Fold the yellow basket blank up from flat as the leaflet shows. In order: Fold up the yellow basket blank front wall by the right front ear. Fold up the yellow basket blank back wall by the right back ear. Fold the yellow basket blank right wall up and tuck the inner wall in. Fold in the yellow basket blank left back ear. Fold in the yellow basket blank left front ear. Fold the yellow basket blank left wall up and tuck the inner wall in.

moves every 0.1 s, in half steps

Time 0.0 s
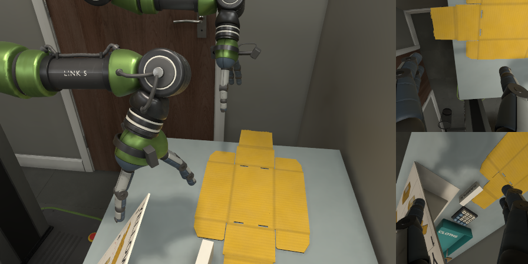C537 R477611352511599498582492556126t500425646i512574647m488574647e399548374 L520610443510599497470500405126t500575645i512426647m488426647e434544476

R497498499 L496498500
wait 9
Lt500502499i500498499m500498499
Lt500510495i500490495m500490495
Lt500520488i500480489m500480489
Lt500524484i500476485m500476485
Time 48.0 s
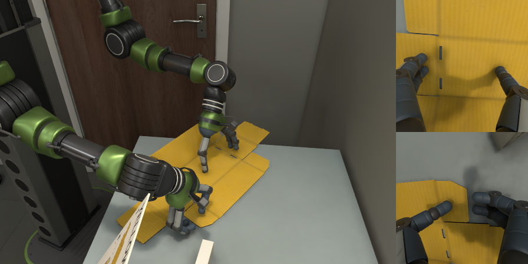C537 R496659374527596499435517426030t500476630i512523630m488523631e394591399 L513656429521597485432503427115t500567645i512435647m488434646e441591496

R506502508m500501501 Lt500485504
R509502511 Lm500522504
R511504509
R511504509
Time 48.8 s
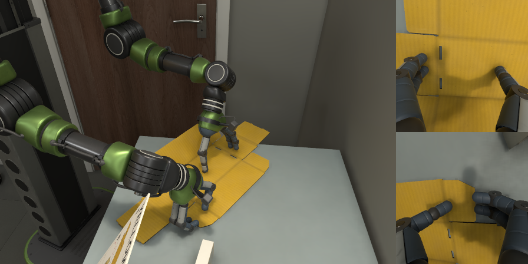C537 R498659376527596498435517426031t500476630i512523630m488525631e395591399 L513656429521597484432503427115t500566646i512435647m488434647e441591496

Rm500496500
hold
Rm500497500
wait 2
R502498503m500497500
R506490506504500499500
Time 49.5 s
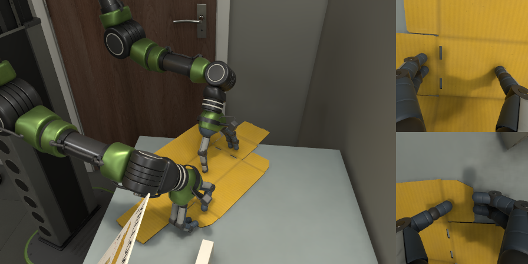C537 R497659376527596498435517426030t500476630i512523630m488524631e394591399 L513656429521597484432503427115t500567646i512435647m488434647e441591496

R507482507505500497500
R508474509510502493500m500496499
R511470509514502488500m500494498 Lm500523503
R512468511519500485500m500492497
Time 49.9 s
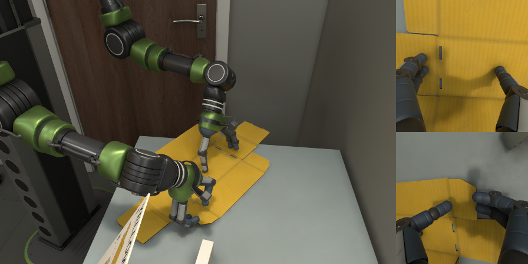C537 R498655377531595504435524428033t500476630i512523630m488529633e394591399 L513656429521597484432503427115t500566646i512435647m488434647e441591496

R514468514523500480500m500490496
R518468519525500476500m500488495
R523470523527502475500m500486495 Lt500486503
R529474529527502475500m500484495 Lm500521504
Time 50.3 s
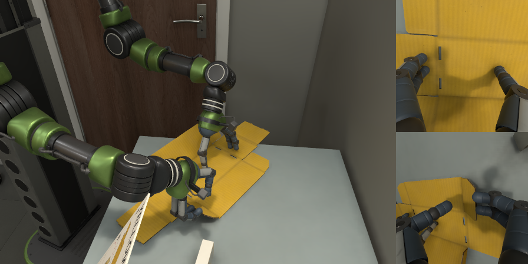C537 R501648379543589516439542432030t500476630i512523630m488524628e392592399 L513656429521597484431503427113t500565646i512435647m488436647e441591496

R534486537521500481500m500486497
R539498544511500491500
R541510547497500502500m500498502 Lt500487503
R545520550486500514500m500502504 L491542511m500519503
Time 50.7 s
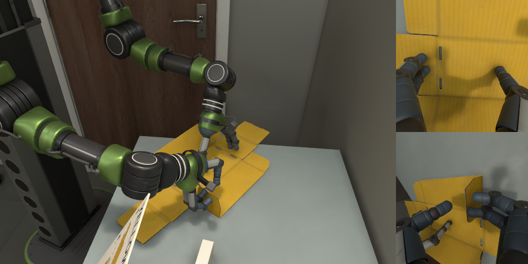C537 R507648387546586521441547434025t500476630i512523630m488513626e394591399 L513656429521597485432503427113t500566646i512435647m488437647e441591496

R541530545477500520500m500505505
R535536539474500522500m500507505 L491540511t500487503
R530538531477500520500m500507503 Lm500518503
R523536523482502517500m500507502
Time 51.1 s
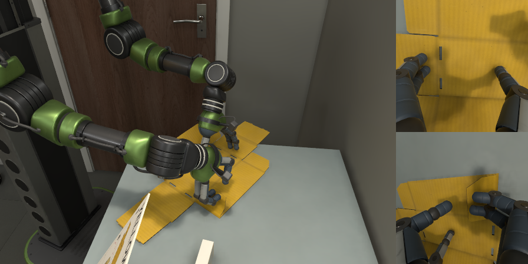C537 R512654393535593508437530429028t500476630i512523630m488519630e401589401 L513656429521597485432503427114t500566646i512435647m488437647e441591496

R513520508484502513500m500506502 Lm500517503
R500498493486500512500m500505501
R490482473484500513500m500504501 Lm500516503
R480480458484500515500
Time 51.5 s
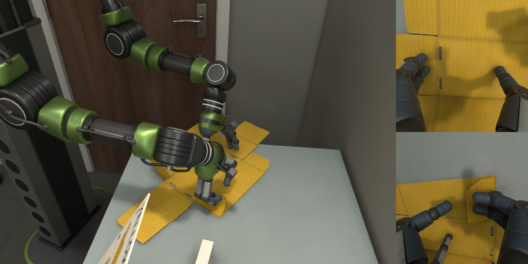C537 R512654391528596500434519427030t500476630i512523630m488524631e404588401 L513656429521597485432503427113t500566646i512435647m488437647e441591496

R474492450484500515500 Lm500515503
R471508449487500513500
R472520454489500509500 Lm500514503
R475526462491500508500m500498499
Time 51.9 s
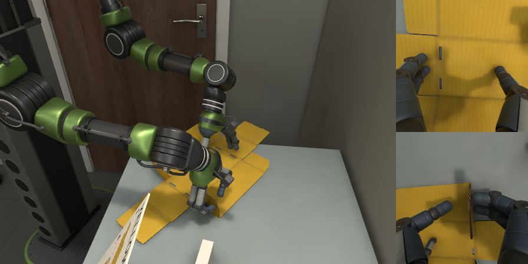C537 R507655383521598493433509426031t500476630i512523630m488525632e403588400 L513656429521597485432503427113t500566646i512435647m488436647e441591496

R482520473
R491512487 Lm500513503
Lt500488503
hold
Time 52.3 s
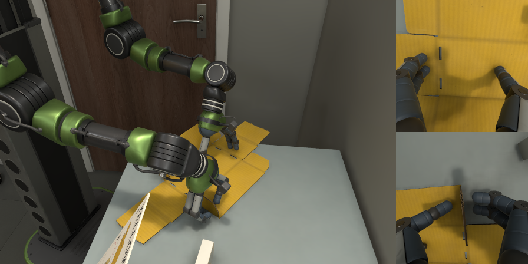C537 R505657380519598491433506426030t500476630i512523630m488524631e403588399 L513656429521597485432503427113t500566646i512435647m488436647e441591496

Lm500512503
hold
Rt500505500i500495500m500495500 Lm500512502
R502498499 Lm500511502
R502498499497498499500t500505500i500495500m500495500
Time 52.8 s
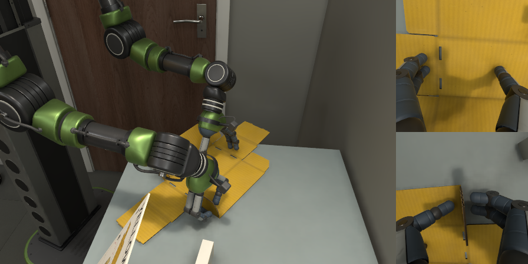C537 R505657380519598491433506426022t500480630i512520630m488520631e403588399 L513656429521597484432503427113t500566646i512435647m488436647e441591496

Rt500505500i500495500m500495500 Lt500489503
Rt500505500i500495500m500495500
Rt500505500i500495500m500495500 Lm500510503
Rt500505500i500495500m500495500
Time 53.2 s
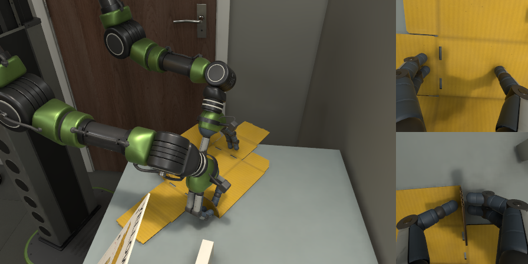C537 R505656380519598490434505425012t500485629i512515630m488515631e402588400 L513656429521597484432503427113t500566646i512435647m488436647e441591496

Rt500505500i500495500m500495500
Rt500505500i500495500m500495500 Lm500509502
Rt500505500i500495500m500495500
Rt500505500i500495500m500495500 Lm500508502
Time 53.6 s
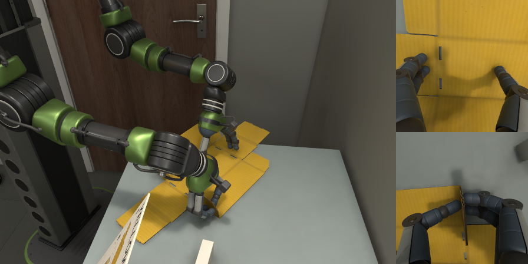C537 R505656380519598490434505425001t500491630i512509631m488509631e402588400 L513656429521597484432503427113t500566646i512435647m488436647e441591496

Rt500500499i500500499m500495500 Lt500490503
Rt500505496i500496497m500496497
Rt500513489i500490493m500490493
R501496502t500520483i500485490m500486489 Lm500507502
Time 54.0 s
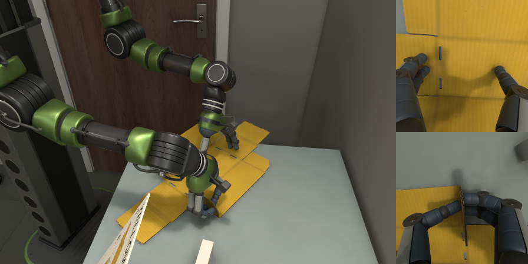C537 R505657380519598490434505425000t500493628i512508629m488507630e402588400 L513656429521597484432503427113t500566646i512435647m488436647e441591496

R494484509497500495500m500486490 Lt500490502
R488470518493502493500t500517486
R479462526491502489500t500517487m500485490 Lt500491502m500506502
R472462533490500488500i500486493
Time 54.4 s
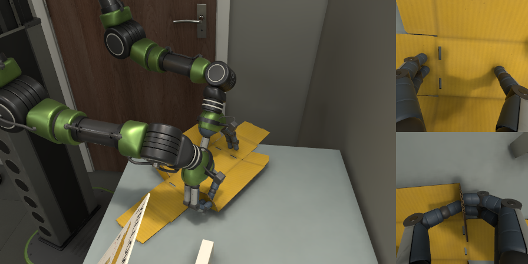C537 R503652382524596485433505426000t500494628i512508628m488508631e397590402 L513656429520597485431503428113t500565645i512435647m488435647e441591496

R465466538490500488500m500484488
R461472543490500488500 L493538512m500506502
R458480545490500488500
R456490546490500488500 Lt500492503
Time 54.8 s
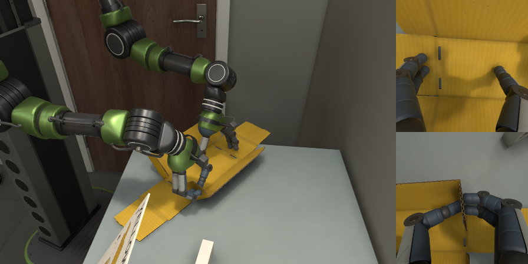C537 R497648387532592478434505425000t500494628i512508629m488508632e386593406 L512656429520597484429503429113t500565645i512435647m488435647e441591496

R454502547490500488500i500485492m500483486 Lt500493503
R458512545491502489500
R463524539492500491500 Lm500505502
R471528529496500493500t500516488m500481485 Lt500493502
